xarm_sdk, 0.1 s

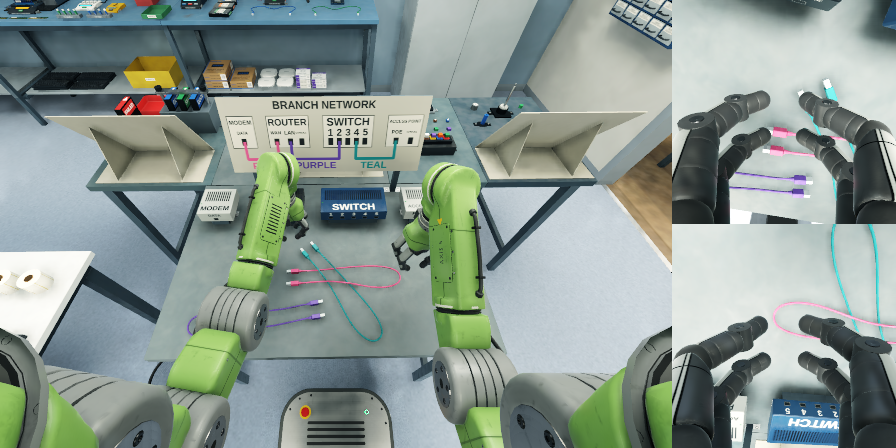R 435 -191 178, -2 4 -100, -20 98 4, 25, tips 18 -21 146, 18 20 147, -18 20 147, -18 -20 147. L 562 135 114, 5 4 -100, 21 -98 -2, 23, tips 18 20 147, 18 -19 147, -18 -19 147, -18 19 147. Base. Head 0 54. Camera 104 1 783, 59 0 -81, 0 -100 0
right.set_servo_cartesian([435.4, -190.7, 177.8, 177.5, -0.6, -168.3])
right.set_gripper_position(168)
right.move_thumb(18.4, -20.5, 146.5)
right.move_index(18.4, 20.3, 146.8)
right.move_middle(-18.4, 20.4, 146.8)
right.move_ring(-18.4, -20.4, 146.8)
left.set_servo_cartesian([562.2, 135.1, 114.3, -178.6, -3.3, 11.8])
left.set_gripper_position(155)
left.move_thumb(18.4, 19.5, 146.6)
left.move_index(18.4, -19.5, 146.8)
left.move_middle(-18.4, -19.5, 146.8)
left.move_ring(-18.4, 19.5, 146.8)
base.move(0.0, 0.0, 0.0)
head.move(-0.1, 54.0)

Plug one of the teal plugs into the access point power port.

right.set_servo_cartesian([482.1, -162.8, 151.2, 172.2, 1.9, -145.9])
right.set_gripper_position(170)
right.move_thumb(18.4, -21.3, 146.6)
right.move_index(18.4, 20.5, 146.9)
right.move_middle(-18.4, 20.5, 146.9)
right.move_ring(-18.4, -20.5, 146.9)
left.set_servo_cartesian([581.2, 100.7, 74.5, -179.1, -9.5, 30.8])
left.set_gripper_position(153)
left.move_thumb(18.4, 19.4, 146.7)
left.move_index(18.4, -19.1, 146.8)
left.move_middle(-18.4, -19.1, 146.8)
left.move_ring(-18.4, 19.1, 146.8)
base.move(-0.1, 0.1, 0.0)
